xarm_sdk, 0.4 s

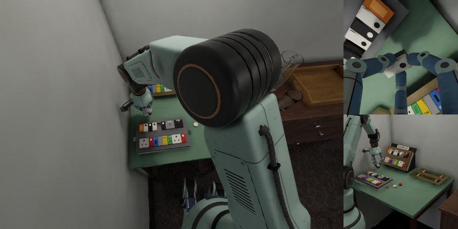R 375 398 100, 2 1 -100, 90 44 3, 21, tips 0 -17 146, 16 10 146, -17 10 146. Base. Camera 42 219 666, 49 7 -87, 13 -99 0
arm.set_servo_cartesian([375.3, 397.8, 100.0, 178.5, 0.1, 116.1])
arm.set_gripper_position(127)
arm.move_thumb(0.0, -17.2, 146.2)
arm.move_index(16.0, 9.6, 145.6)
arm.move_middle(-17.1, 10.4, 146.3)
base.move(0.0, 0.0, 0.0)

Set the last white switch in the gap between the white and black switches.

arm.set_servo_cartesian([350.0, 354.2, 100.1, 179.2, 0.9, 73.2])
arm.set_gripper_position(38)
arm.move_thumb(0.0, -3.7, 139.9)
arm.move_index(-0.1, 0.6, 136.9)
arm.move_middle(-0.1, -0.2, 136.8)
base.move(0.2, 0.0, 0.0)
